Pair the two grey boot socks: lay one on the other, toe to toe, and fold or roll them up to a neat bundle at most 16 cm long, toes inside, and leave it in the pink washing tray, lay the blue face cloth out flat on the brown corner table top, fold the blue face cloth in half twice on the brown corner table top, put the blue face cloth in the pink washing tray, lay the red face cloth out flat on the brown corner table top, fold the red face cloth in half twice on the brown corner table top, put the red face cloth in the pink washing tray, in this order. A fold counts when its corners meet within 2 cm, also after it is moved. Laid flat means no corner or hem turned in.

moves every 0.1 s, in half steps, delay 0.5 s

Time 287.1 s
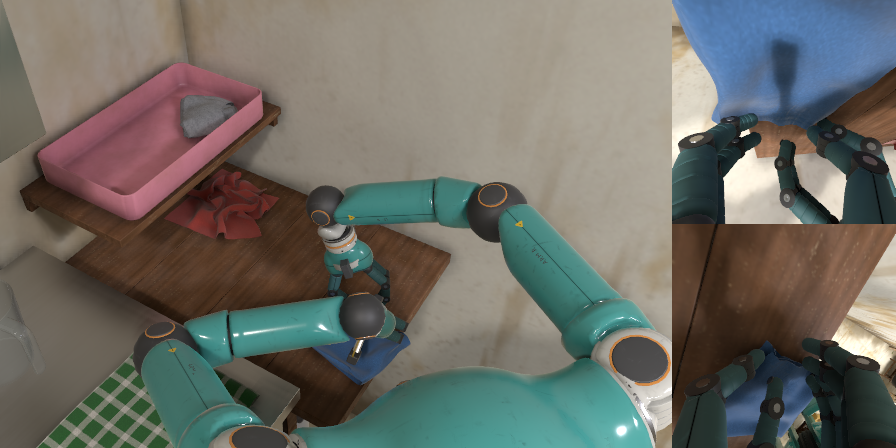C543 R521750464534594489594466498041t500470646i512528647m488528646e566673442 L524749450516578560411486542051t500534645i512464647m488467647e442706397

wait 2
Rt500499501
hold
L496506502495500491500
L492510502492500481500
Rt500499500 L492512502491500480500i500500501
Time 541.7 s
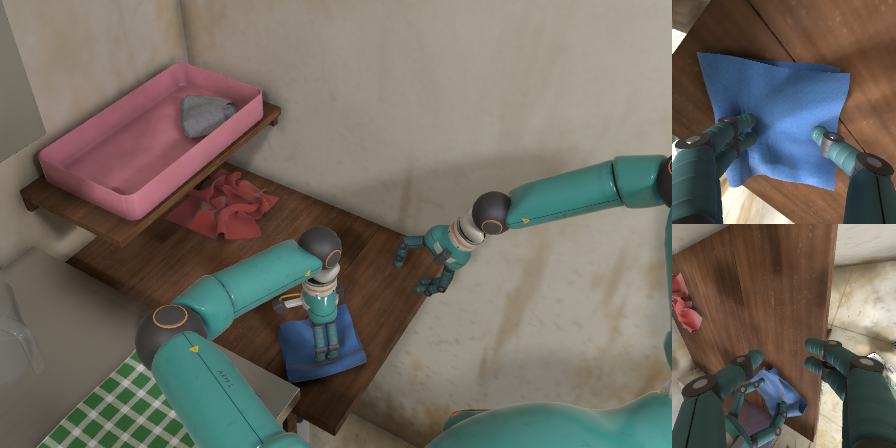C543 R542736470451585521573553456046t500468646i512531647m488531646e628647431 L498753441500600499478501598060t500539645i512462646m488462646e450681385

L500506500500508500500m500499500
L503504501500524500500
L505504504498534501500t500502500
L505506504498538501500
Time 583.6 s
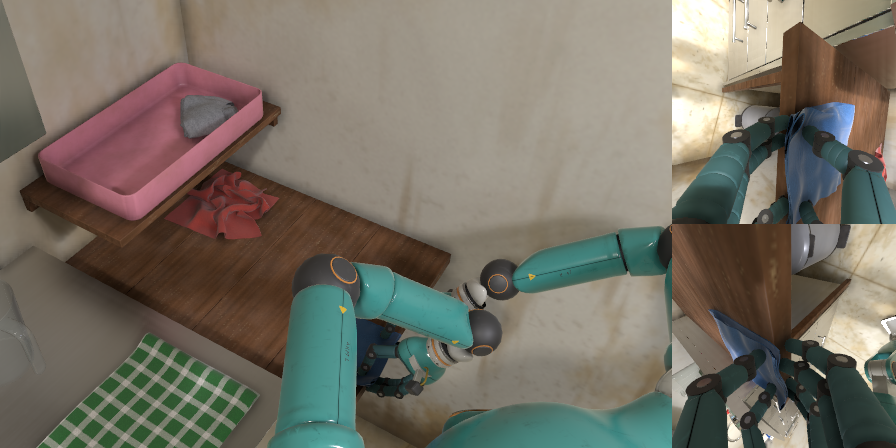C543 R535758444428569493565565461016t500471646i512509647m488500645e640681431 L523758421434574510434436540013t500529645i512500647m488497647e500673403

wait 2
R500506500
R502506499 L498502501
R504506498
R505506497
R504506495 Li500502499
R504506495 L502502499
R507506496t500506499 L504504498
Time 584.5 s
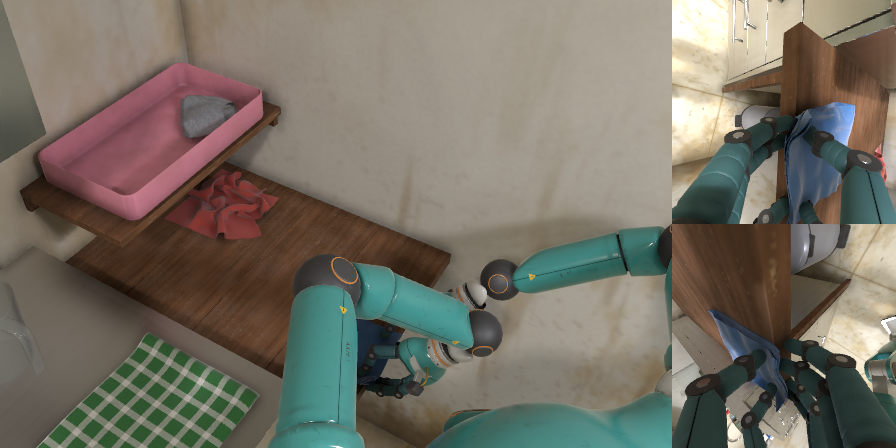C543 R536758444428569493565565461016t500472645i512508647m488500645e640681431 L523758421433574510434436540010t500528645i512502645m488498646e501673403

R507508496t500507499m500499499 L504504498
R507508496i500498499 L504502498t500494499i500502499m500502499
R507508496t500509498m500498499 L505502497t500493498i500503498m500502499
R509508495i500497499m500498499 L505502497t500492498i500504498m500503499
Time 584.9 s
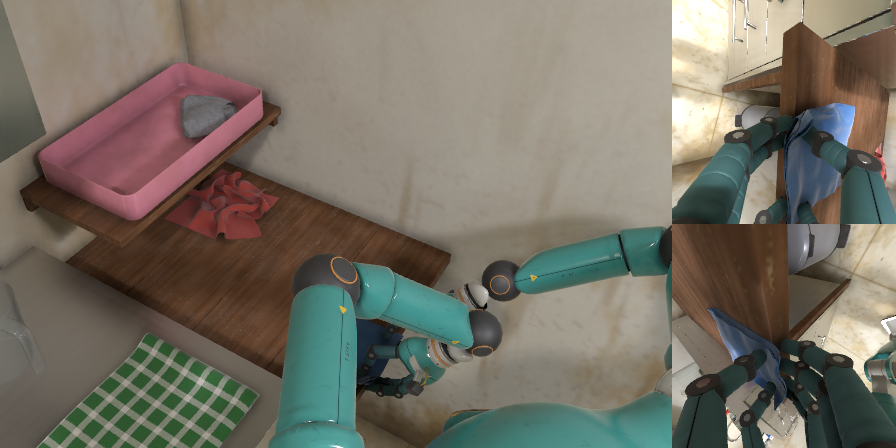C543 R536758443427568493565565461013t500472645i512504645m488500645e640681431 L523758421433574510434436540010t500527645i512502645m488498646e501673403

R509508495t500510498m500497499 L505504497t500491498m500503499
Rt500511497i500497499 Lt500491498i500504498m500503499
Rt500512497i500497499m500497499 L502502499t500490498i500505498m500503499
Rt500512497i500497499m500496499 Lt500489497i500506497
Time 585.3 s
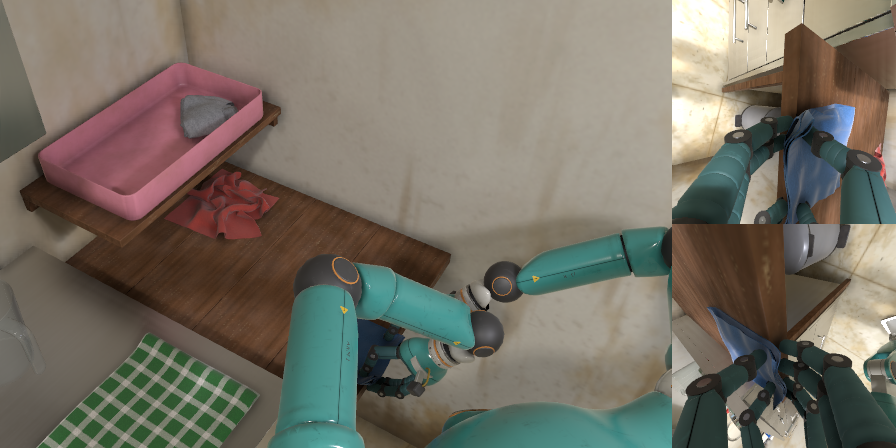C543 R537758443427568493565565461012t500472645i512503645m488499644e641680431 L524758421433574510434436540009t500527645i512502645m488500645e501674403

Rt500513497i500497499m500496498 Lt500488497m500503498
R505510497t500514496i500497499m500495498 Lt500487496i500506497m500504498
Ri500496498m500495497 Lt500486496i500506497m500504498
Rt500515495i500496498m500495497 Li500507496m500504498
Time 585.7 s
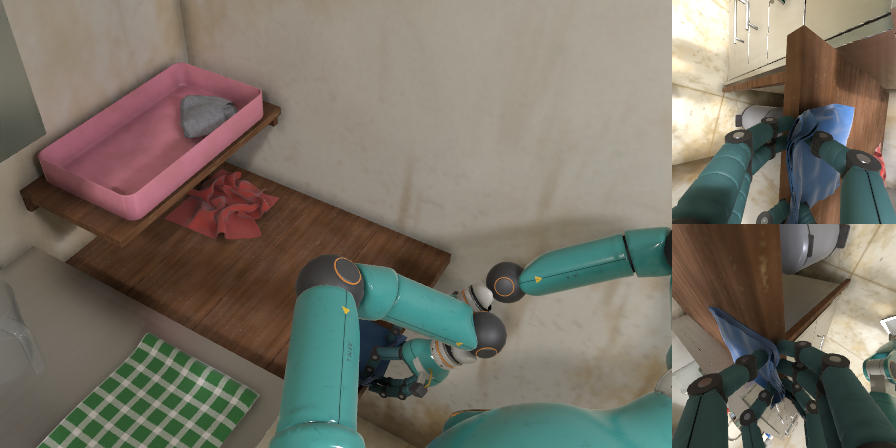C543 R537758443427568493565565461008t500474645i512500644m488497644e642680431 L525758420433574510435436539006t500526645i512503645m488503644e502674403

hold
Rm500495498 Lt500486496
R505508497 L500504500
R504504498 L500500500
R502502499 L500496500
R502500499i500496499 L498494501t500486495
R500496500 L498492501m500504499
R500494500t500513496 L498492501t500487496
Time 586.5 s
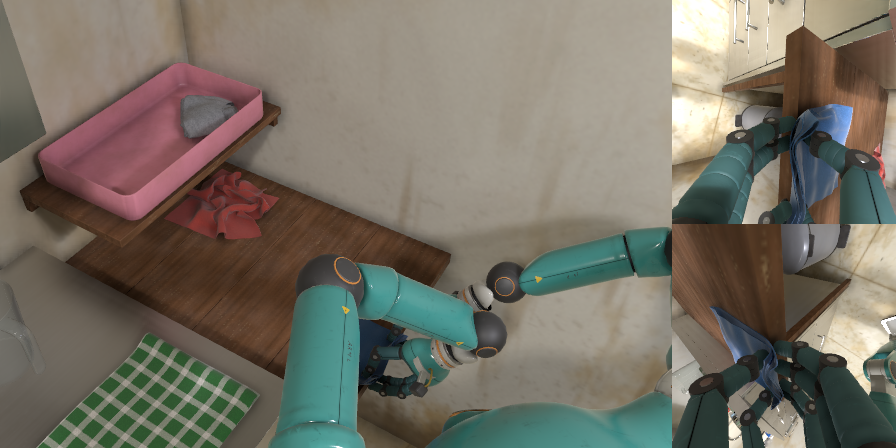C543 R537758443427568493565566461003t500476645i512497643m488495643e642680430 L525757420433574510435435539003t500525645i512505644m488505643e502673403

R500494500t500511497i500497499m500496498 L498492501t500492498i500502499m500501500
Rt500506499i500499500m500499500 Lt500496499i500499501m500499501
Rt500505499i500500501
hold
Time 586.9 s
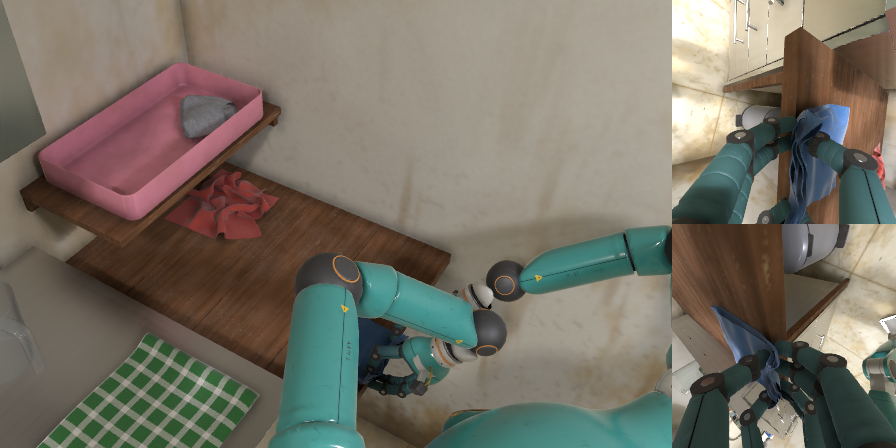C543 R538757443428569493565565461002t500478644i512498643m488495644e642679431 L525757421434574510434436540001t500523645i512506643m488505643e501673403

Ri500499500 Lt500496499m500501500
Ri500498499
hold
L500502500i500502499m500502499
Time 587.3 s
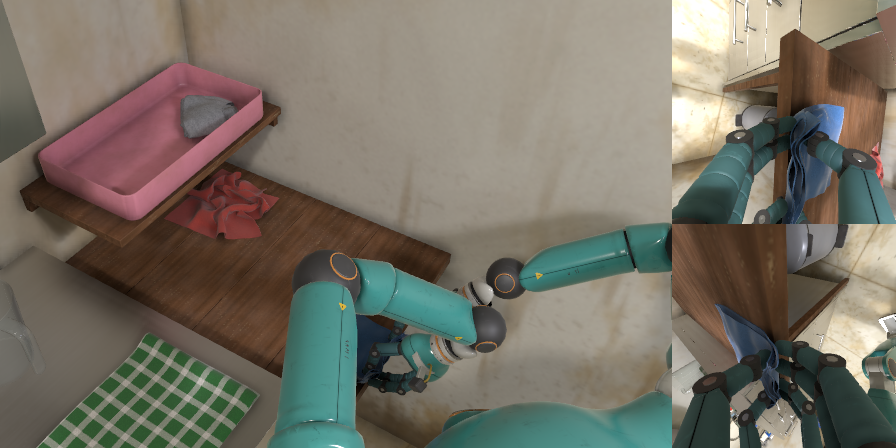C543 R538756442428569493566564461001t500479645i512498644m488496644e642678431 L524755421434574510434436540001t500522645i512505644m488504644e501671403

Rt500505498 Lt500496499
hold
hold
L499502498
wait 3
R494478506494502489500 L492478506495502491500
R485452510489504479500 L483454511489504483500
R476430515485506472500t500506498i500497499 L473432517483504477500
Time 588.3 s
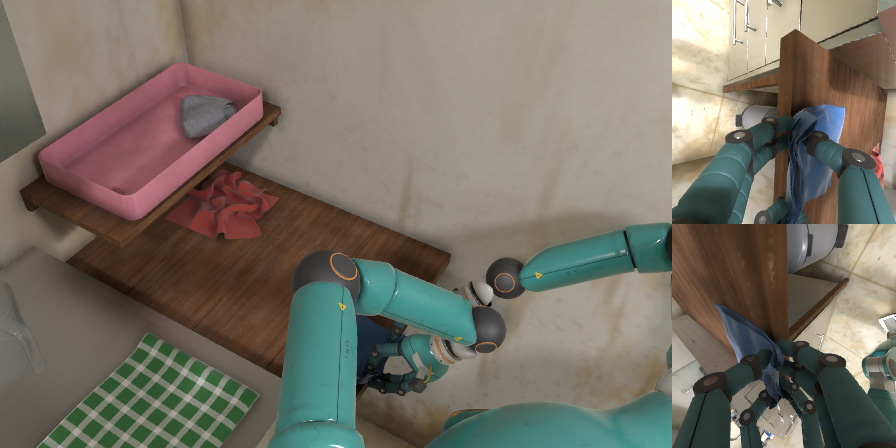C543 R538756443428569493566564461002t500479645i512499645m488497645e642678431 L524755421434574510434436540001t500522645i512503645m488503645e501672403

R475420516482508467500i500498499 L468420522480506472500
R475408518479514466500 L469412526481512474500t500494499i500503499m500503499
R476410515479520470500t500505499 L467412527484518479500t500496499i500502499m500502499
R481418510482528480500 L468418529489528488500
R486426508486536487500 L470428530495536496500m500503499
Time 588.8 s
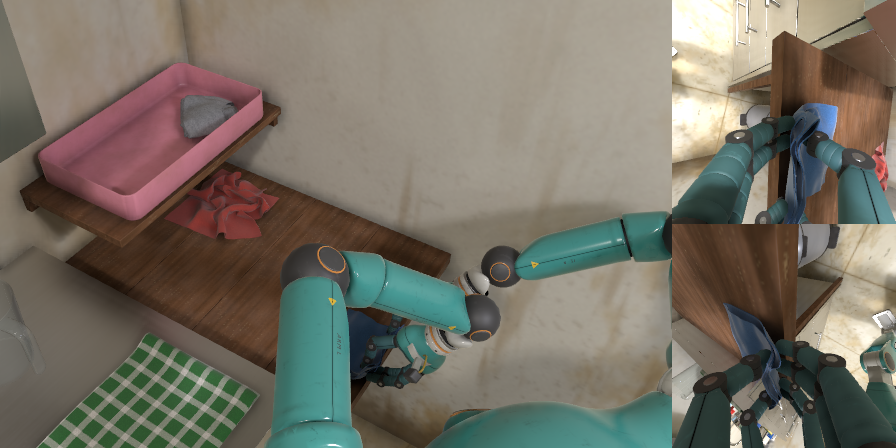C543 R536751444433574491569558457002t500479645i512499645m488497645e638672432 L523750422438578508431442543001t500522645i512503645m488503645e495667402

R491432505488540491500i500497499e489438483 L474434528500540500500
R490434503488540495500t500505498 L475436529501542502500
R488436504488540495500 L473438530501542502500
R489438506488542495500 L473436530501540502500
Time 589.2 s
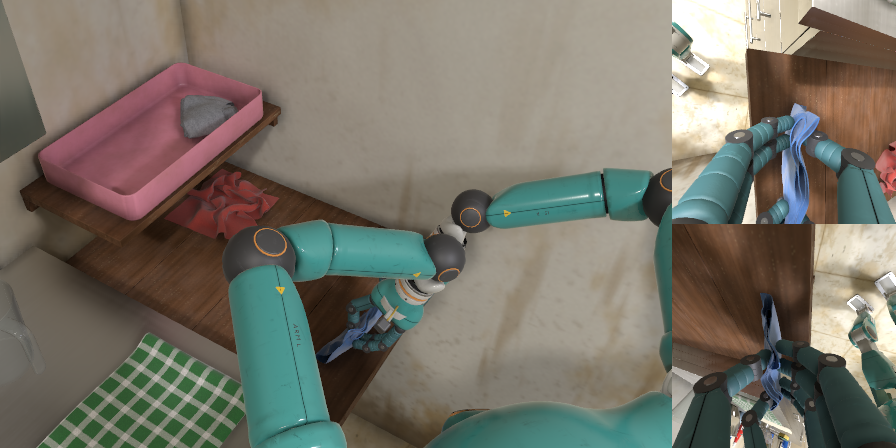C543 R531732448450586485575533442002t500480645i512499645m488497645e626656433 L516732427455589501426462556001t500521645i512503645m488503645e477655398

R490436507488542495500 L473436530504540503500
R490434507488540495500 L474436532504542503500
R488434511489540497500 L476436540505542502500
R487434518491542500500 L477436546510540501500e473476471
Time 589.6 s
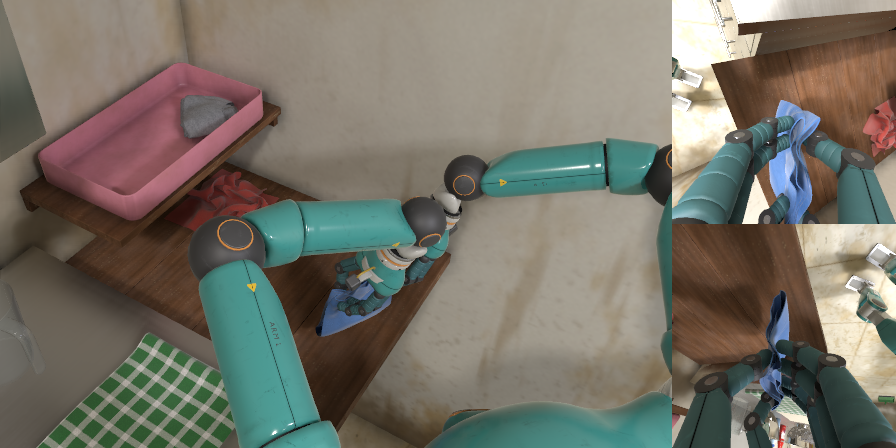C543 R528714449453588491553520418002t500480645i512499645m488497645e622641429 L509715435459590514449465578001t500521645i512503645m488503645e468645391

R486434525493542504500e488460477 L480436552514540501500e476478472
R485434531494542506500e483462477 L483434557517538502500
R482430535495540507500e482468480 L485434565522538502500
R484440538496540509500e482474483 L485442569523536501500t500495499
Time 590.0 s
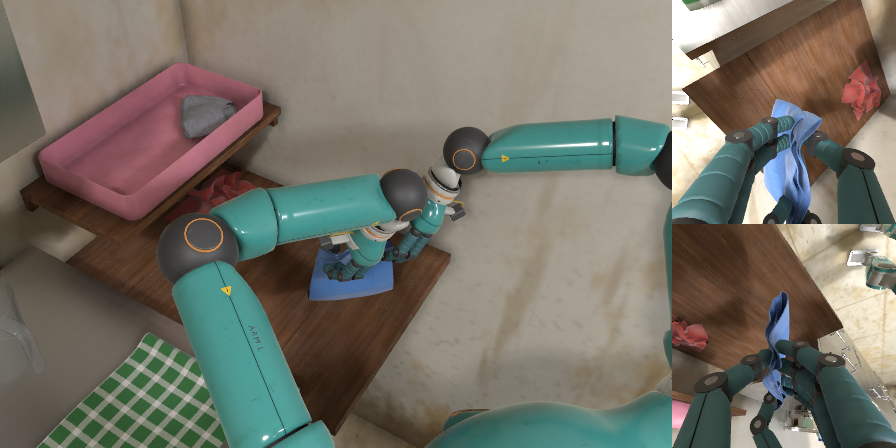C543 R526701451454589497529512405001t500480645i512499645m488497645e621633426 L504702441463589526472463589001t500521645i512503645m488503645e462641386

R483434541497540511500 L488436570523536501500t500496499
R484434543497540511500 L488438570523536501500t500495499
R482436543499540510500 L489440572526536502500t500493497i500504498m500504498
R482440543499538510500 L489442572526534502500t500492497i500505498m500505498
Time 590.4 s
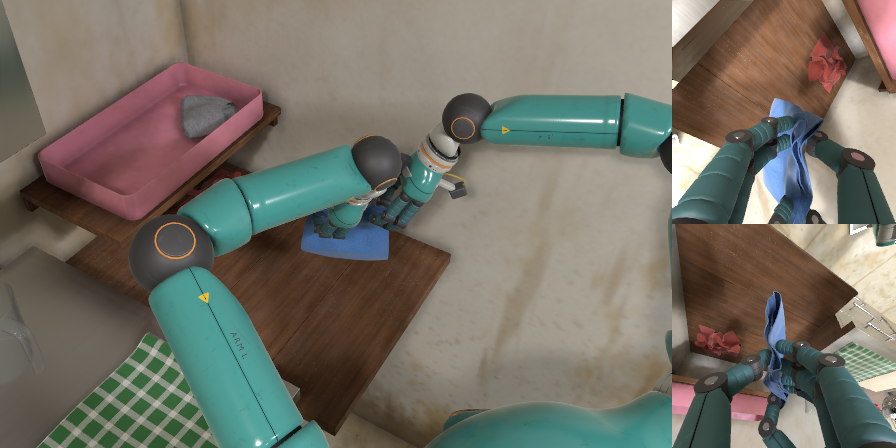C543 R523686456452587507497506400001t500480645i512499645m488497645e618625421 L500687453473585545500454589001t500521645i512503645m488503645e457636380

R482448546500536509500 L490450574527534504500t500490496i500506497m500506497
R482458551502536508500 L491460575526534506500t500489496i500507496m500507496
R481468553505534509500 L493470576525534509500t500488496i500508496m500508496
R483478557508532507500 L496478577526534511500t500488495
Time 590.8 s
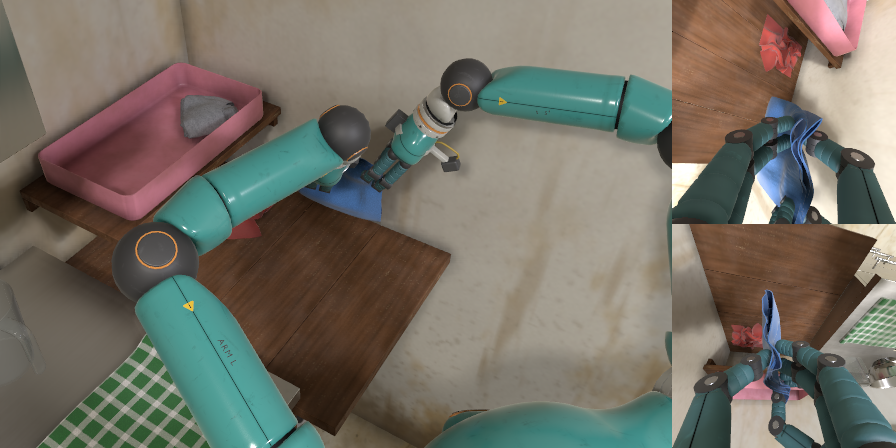C543 R519671465449584519467501406001t500480645i512499645m488497645e613619417 L497673469488576564524440576001t500521645i512503645m488503645e453637378

R484484559509530504500 L498486576525532512500i500508496m500507496
R485488556509526504500 L497488574523530513500
R486490551506524503500t500506498 L497490565522526511500
R489492542506520503500t500505499 L498492556519522510500
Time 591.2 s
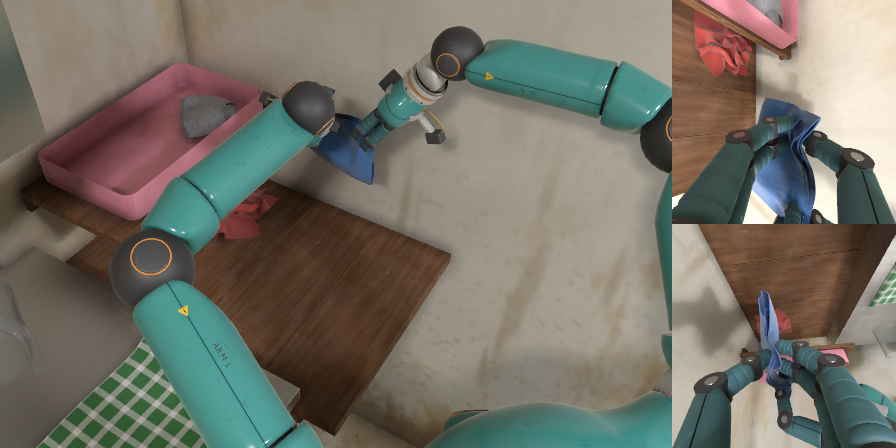C543 R515659476451580533441497419001t500480645i512499645m488497645e605616414 L496662486505562578543428555000t500520645i512503645m488504645e452641379

R490494533506516503500 L498494542516518509500t500490497i500506497m500505498
R493494524504512503500 L499496532513514507500t500495498i500503498m500502499
R496498514503506501500 L499498519t500497499i500502499m500501500
L501500506503502501500
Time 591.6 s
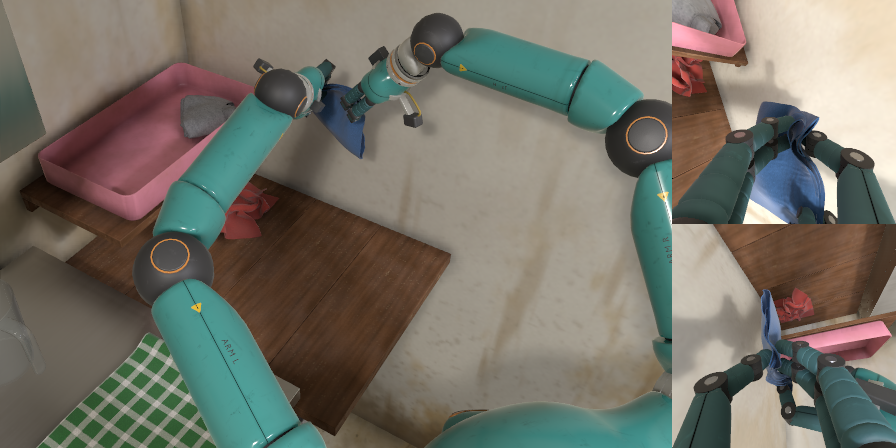C543 R512655490457575550424499436001t500480645i512499645m488497645e592619413 L495657505522547585561425526000t500520644i512504645m488504644e459650388

R500498500
R500498500500502500500
hold
hold
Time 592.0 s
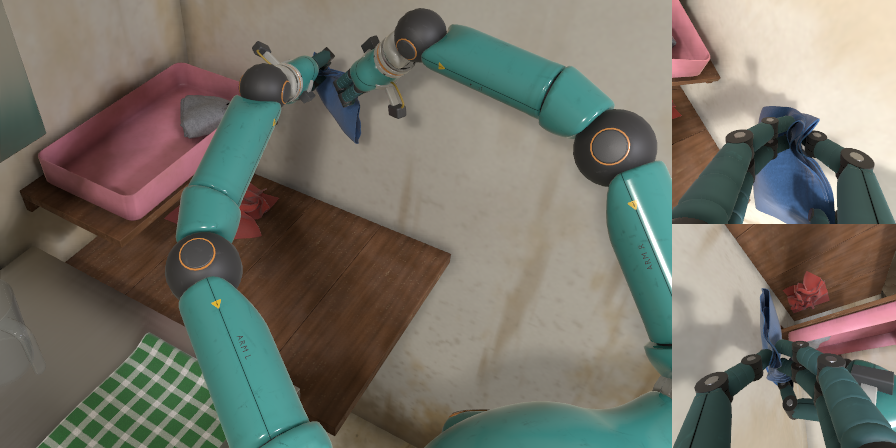C543 R510653497461573556417499444001t500480645i512499645m488498645e586621413 L495656513530540587567426511000t500520645i512503645m488504645e464654392

hold
hold
B504498504
B513494514
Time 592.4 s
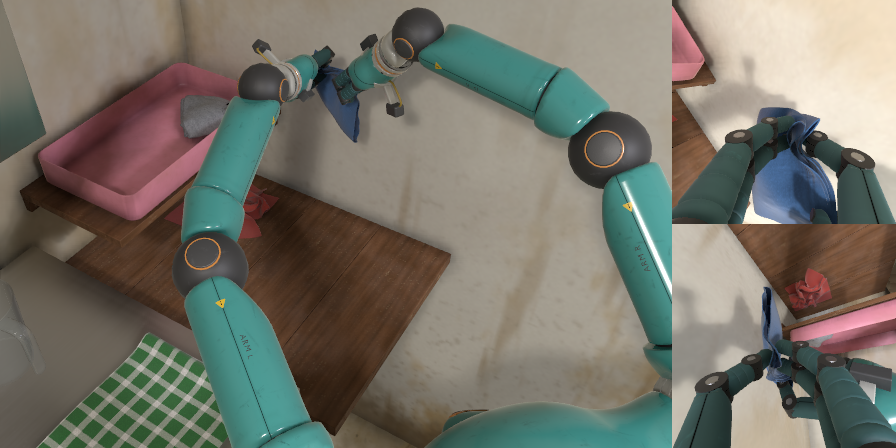C543 R510653497462573557417500445001t500480645i512499645m488498645e585622413 L495656514531539587567426509000t500521645i512503645m488504645e465654392

B525490528
R500506509 B537486540
B546482549
B553479556
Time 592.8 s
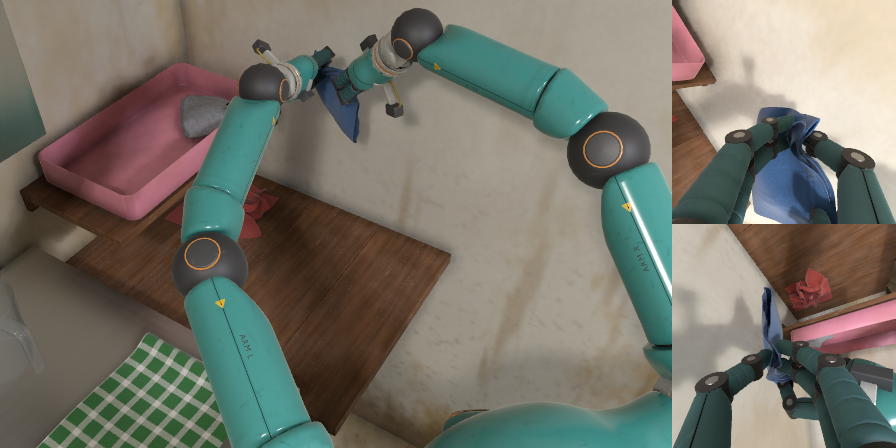C543 R510653497462573557416500445001t500480645i512499645m488498645e585622413 L495656514531539587567426509000t500521645i512503645m488504645e465654392

B557478560
B558478562
Rt500505498 B557479561
B553480557
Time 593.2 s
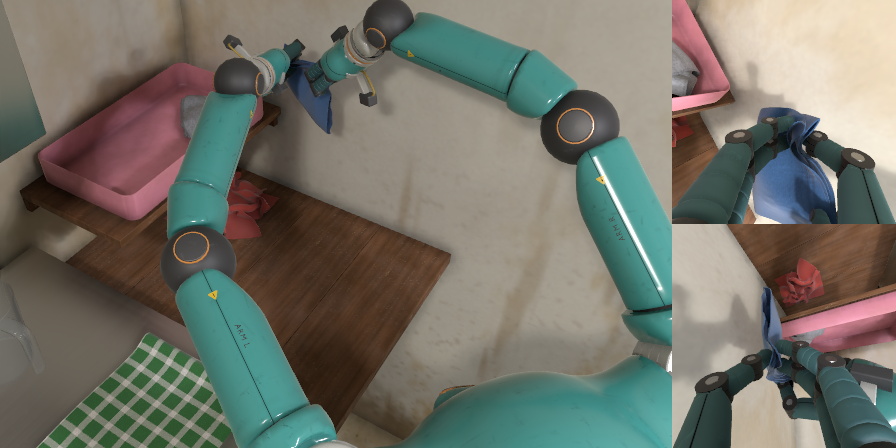C543 R494653505457573553422500437001t500480645i512499645m488498645e579622426 L478656520522539589566426516000t500521645i512503645m488504645e460654395

B546482550
B537485540
B527490529
B515494517
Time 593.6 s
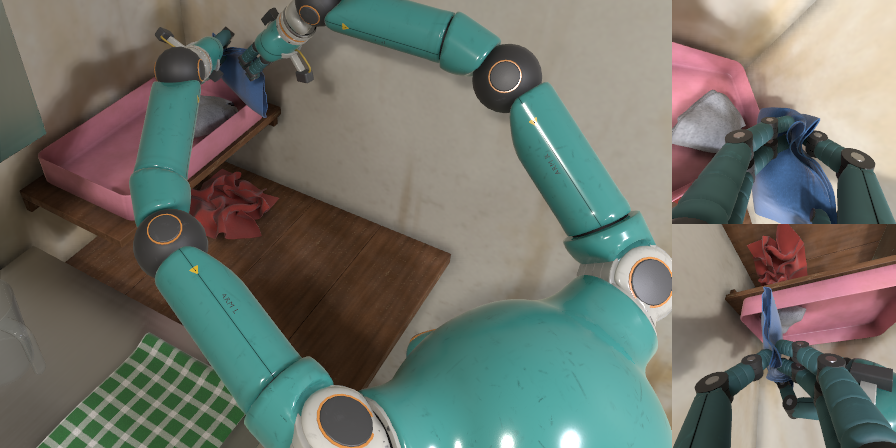C543 R463653517448573544435500424001t500480645i512499645m488498645e562622454 L444656529505539592562426528000t500521645i512503645m488504645e450654403

L501496493
hold
hold
hold
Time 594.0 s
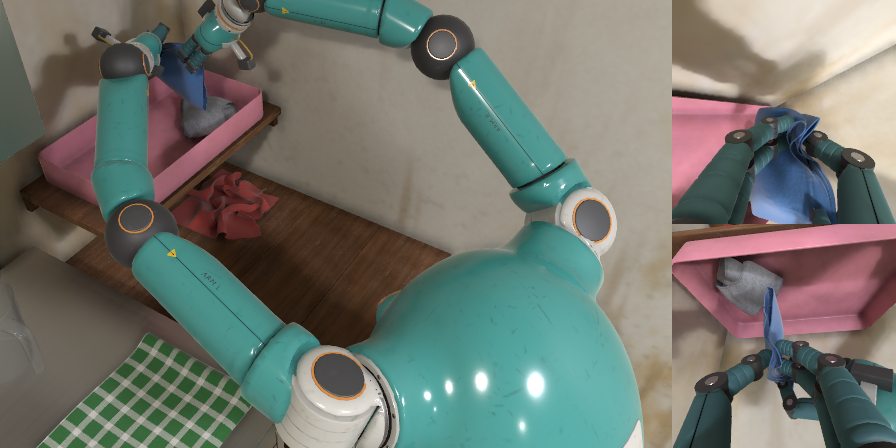C543 R436653522442573536447500415001t500480645i512499645m488498645e540622477 L415656531491539592557426537000t500521645i512503645m488504645e439654407

hold
hold
hold
hold
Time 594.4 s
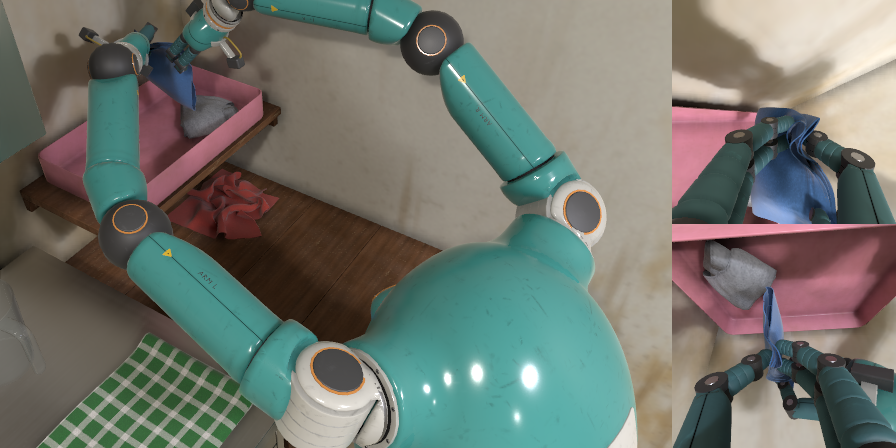C543 R435653521441573535448500414001t500480645i512499645m488498645e539622478 L414655530490539592557426537000t500521645i512503645m488504645e439654407

hold
hold
hold
hold
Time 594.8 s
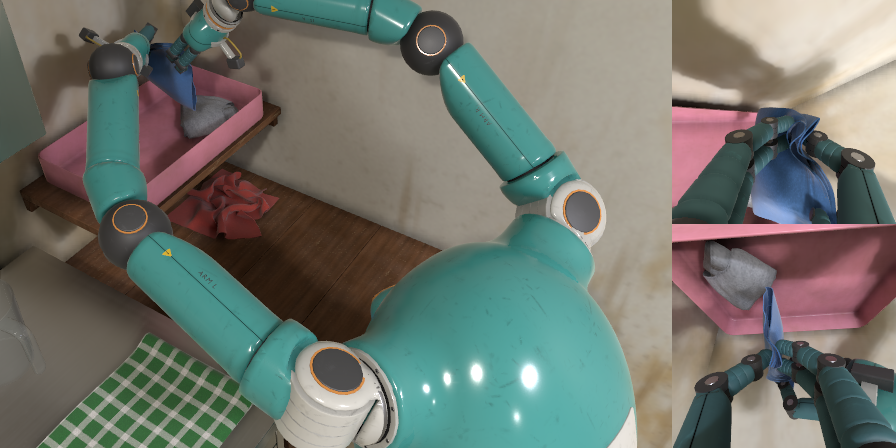C543 R434653522441573535448500414001t500480645i512499645m488498645e539622478 L414656530490539592556426537000t500521645i512503645m488504645e438654407

hold
hold
hold
R499504498 L499504498
